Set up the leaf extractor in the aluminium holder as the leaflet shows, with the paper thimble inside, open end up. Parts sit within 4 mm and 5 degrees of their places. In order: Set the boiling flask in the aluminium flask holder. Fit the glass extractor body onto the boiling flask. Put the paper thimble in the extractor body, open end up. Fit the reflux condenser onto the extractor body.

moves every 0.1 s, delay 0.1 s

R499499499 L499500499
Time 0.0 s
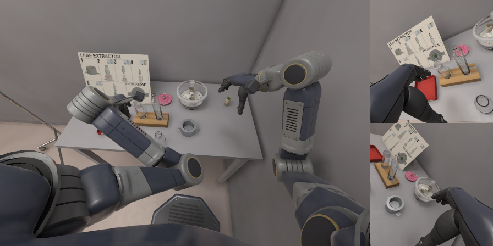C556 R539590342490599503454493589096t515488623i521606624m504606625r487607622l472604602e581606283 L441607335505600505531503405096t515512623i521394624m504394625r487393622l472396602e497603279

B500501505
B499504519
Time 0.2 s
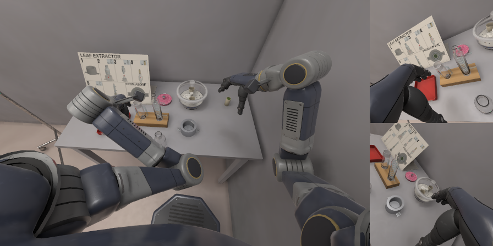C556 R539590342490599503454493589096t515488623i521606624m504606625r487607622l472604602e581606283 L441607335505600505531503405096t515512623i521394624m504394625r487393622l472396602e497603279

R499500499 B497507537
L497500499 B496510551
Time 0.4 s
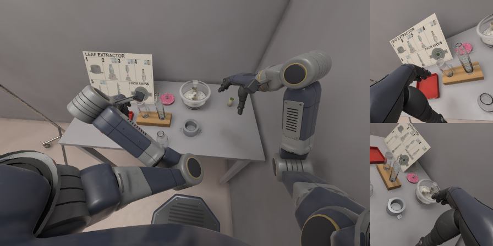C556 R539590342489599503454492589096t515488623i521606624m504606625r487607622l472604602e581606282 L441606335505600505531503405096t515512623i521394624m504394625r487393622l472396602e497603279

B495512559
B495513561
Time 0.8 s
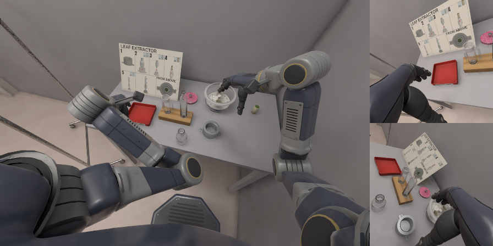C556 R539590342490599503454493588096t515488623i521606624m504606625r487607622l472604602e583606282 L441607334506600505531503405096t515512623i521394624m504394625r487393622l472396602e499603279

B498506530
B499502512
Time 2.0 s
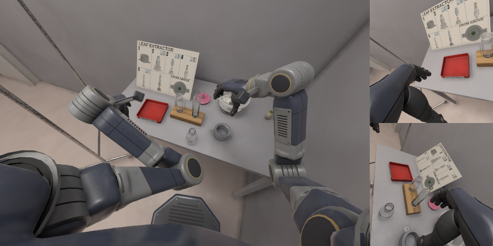C556 R534598342493600506446491584078t515500624i521592626m504594625r488594622l472596607e578610280 L441607335505600505531503405096t515512623i521394624m504394625r487393622l472396602e497603279

R472537497507485496500t500502500i500501500m500499500r500494500
R472537498508485496500t500510500i500496500m500497500r500494500l500492501
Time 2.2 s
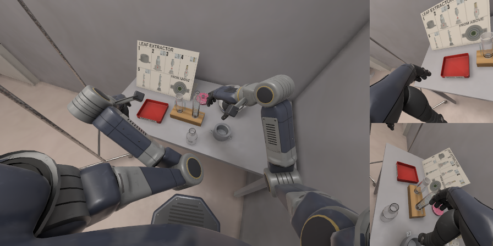C556 R528607341495599510437489577063t515508624i521585626m504586625r488586622l473591608e576614275 L441607335505600505531503405096t515512623i521394624m504394625r487393622l472396602e497603279

R473537498508485496500t500503500m500496500r500497500l500497500
R473538498508485497500i500497500m500495500l500497500
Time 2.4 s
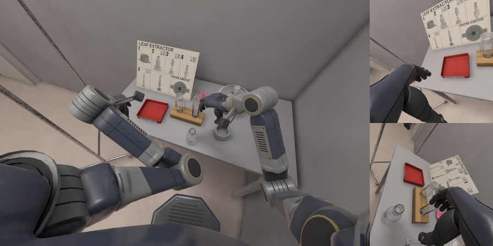C556 R522615341497599515428487568062t515510625i521586626m504587625r488584622l473586609e573618270 L441607335505600505531503405096t515512623i521394624m504394625r487393622l472396602e497603279

R473538498508485498500t500501500m500499500
R474537497508486499500t501512499i500494500m500498500
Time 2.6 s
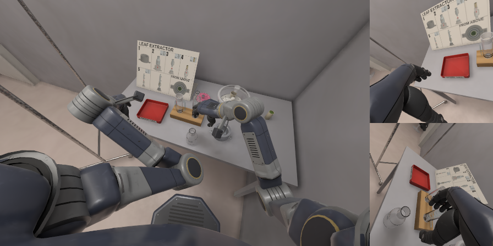C556 R516624341497598521420485559058t515511624i521584626m504584625r488583622l473586609e570622264 L441607335505600505531503405096t515512623i521394624m504394625r487393622l472396602e497603279

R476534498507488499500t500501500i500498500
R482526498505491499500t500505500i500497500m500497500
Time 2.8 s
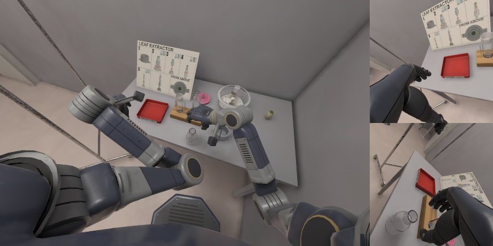C556 R510632341495597526415483549050t516517624i521581626m504583625r488583622l473585609e567624259 L441607335505600505531503405096t515512623i521394624m504394625r487393622l472396602e497603279

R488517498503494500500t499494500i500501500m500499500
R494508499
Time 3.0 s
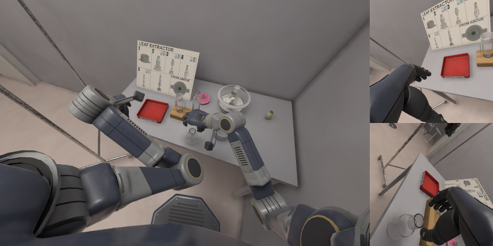C556 R506637341494596528412482543050t515517624i521581626m504582625r488583622l473585609e566625256 L441607335505600505531503405096t515512623i521394624m504394625r487393622l472396602e497603279

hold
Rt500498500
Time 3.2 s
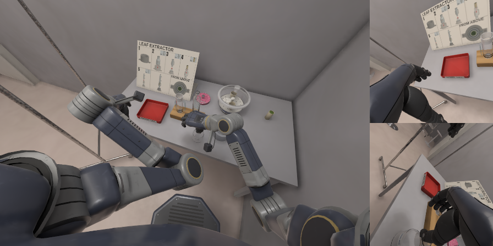C556 R505639341494596529411481542053t515513624i521581626m504582625r488583622l473585609e565625255 L441607335505600505531503405096t515512623i521394624m504394625r487393622l472396602e497603279

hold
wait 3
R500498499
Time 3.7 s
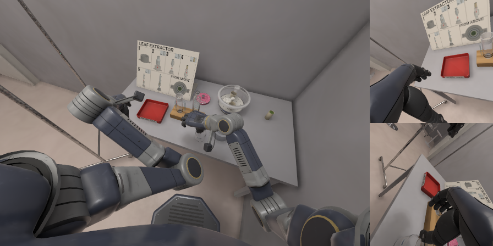C556 R505638341493596529411481542054t515512624i521581626m504582625r488583622l473585609e565625255 L441607335505600505531503405096t515512623i521394624m504394625r487393622l472396602e497603279

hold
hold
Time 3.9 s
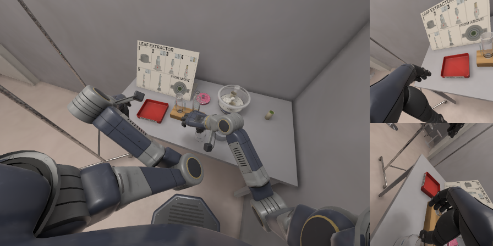C556 R505638341493596529411481542054t515512624i521581626m504582625r488583622l473585609e565625255 L441607335505600505531503405096t515512623i521394624m504394625r487393622l472396602e497603279

hold
R506499501501500499500
R513499503501501499500
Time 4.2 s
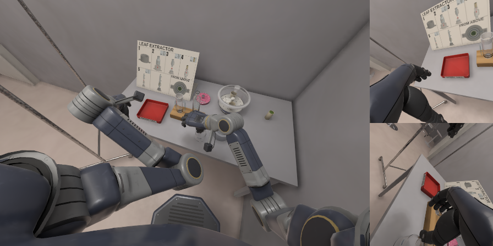C556 R505638341493596529411481542054t515512624i521581626m504582625r488583622l473585609e565625255 L441607335505600505531503405096t515512623i521394624m504394625r487393622l472396602e497603279

R520500506502502499500
R525500509
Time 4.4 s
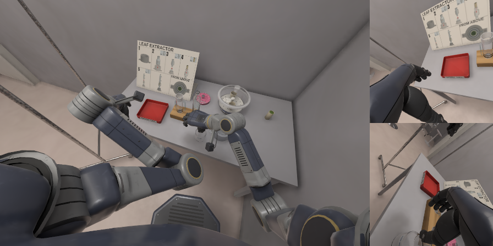C556 R508638342494595530411482543054t515512624i521581626m504582625r488583622l473585609e566625255 L441607335505600505531503405096t515512623i521394624m504394625r487393622l472396602e497603279

R522500508502501499500
R515500505
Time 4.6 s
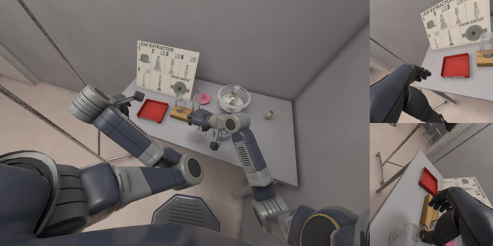C556 R514638344495595531412481543054t515512624i521581626m504582625r488583622l473585609e566625254 L441607335505600505531503405096t515512623i521394624m504394625r487393622l472396602e497603279

R507500502
hold
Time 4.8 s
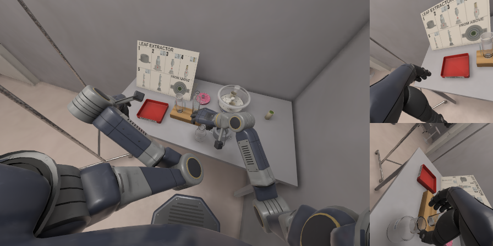C556 R517638345496595532412481543054t515512624i521581626m504582625r488583622l473585609e566625254 L441607335505600505531503405096t515512623i521394624m504394625r487393622l472396602e497603279

R500500499
hold
hold
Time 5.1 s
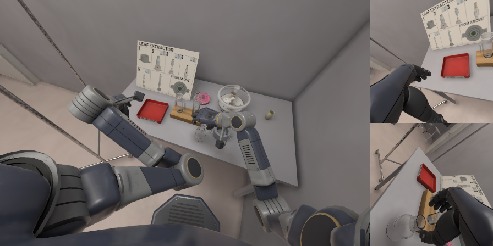C556 R518638346496595532412481544054t515512624i521581626m504582625r488583622l473585609e567625254 L441607335505600505531503405096t515512623i521394624m504394625r487393622l472396602e497603279

hold
R499504499t500505500i500495500m500495500r500495500l500496500 L505501505501503500500t500492501i500508501m500508500r500509500l500506503
R499509499 L512504512502506501500t500489501i500512501m500512500r500512500l500509505
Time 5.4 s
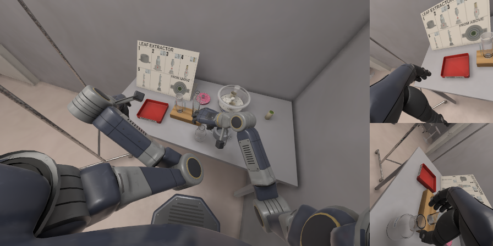C556 R518638346496595532412481544054t515512624i521581626m504582625r488583622l473585609e567625254 L441607335505600505531503405096t515512623i521394624m504394625r487393622l472396602e497603279

R500515499t500505500i500495500m500495500r500495500l500496500 L519507520503510502500t500488501i500513501m500512500r500512500
R500518499t500504500i500494500m500495500r500495500l500496500 L525508526504514502500t500488500i500511500m500512500r500512500l501506503
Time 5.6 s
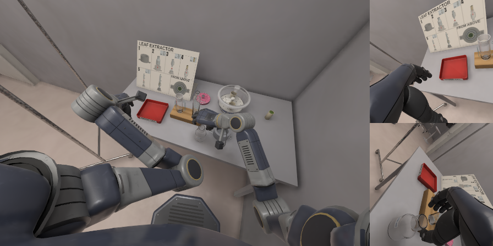C556 R518640346496595532412482543048t515515624i521578626m504578625r488579622l473582609e566626253 L444607338505600506527505404089t515505624i521402626m504401625r488401622l472401605e497604277

R500516499t500504500i500494500m500495500r500495500l500496500 L528509529505516501500t500496500i500501500m500501500r500506500l501505502
R500511499t500504500i500493500m500495500r500495500l500496500 L528509529506517501500t500490500i500504500m500503500r500506500l501506502e498504496
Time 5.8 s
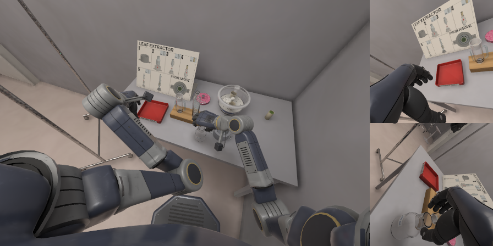C556 R518645346496595532412482544043t515517624i521575626m504575625r488577622l473580609e565626251 L449609344504600508517508402075t515498624i521409626m504408625r488408622l472405607e497605275

R499506499t500504500i500493500m500495500r500495500l500496500 L526509528506518501500t500498500i500500499e497503499
Rt500504500i500493500m500495500r500495500l500496500 L525509527506518500500t500491500i500505500m500504500r500502500l500503501e495503502
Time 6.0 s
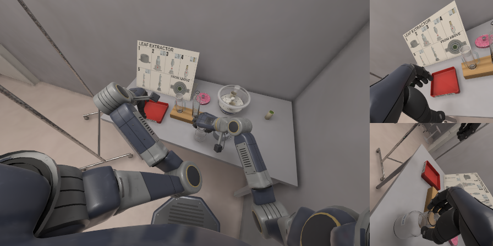C556 R518647345496595532412482544037t515520624i521571626m504572625r488573622l473577609e564626250 L455611351504599512504512401071t515495624i521410626m504408625r488411622l473408608e496606274

Rt500504500i500493500m500495500r500495500l500496500 L524509526506517500500t500501500i500502500m500503500e495503505
Rt500499500i500498500m500495500r500495500l500496500 L524509526506517500500t500496500i500503500m500501500e495502507
